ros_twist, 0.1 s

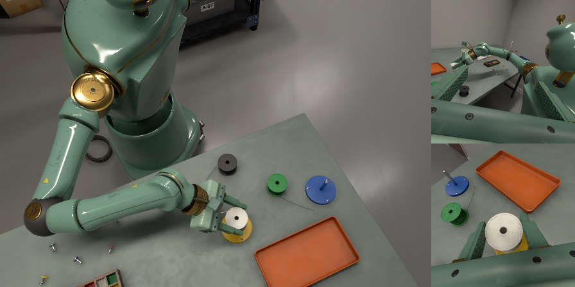R 617 -339 95, 74 20 -64, 27 -96 1, 53. L 405 131 354, -12 -99 -8, -99 11 5, 110. Camera 690 -535 908, -24 39 -89, 89 45 -4

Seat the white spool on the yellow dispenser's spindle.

right_twist: {linear: {x: 0.000, y: 0.000, z: -0.108}, angular: {x: 0.00, y: 0.00, z: 0.00}}
right_gripper: {position: 0.043}
left_twist: {linear: {x: 0.000, y: 0.000, z: 0.000}, angular: {x: 0.00, y: 0.00, z: 0.00}}
left_gripper: {position: 0.110}
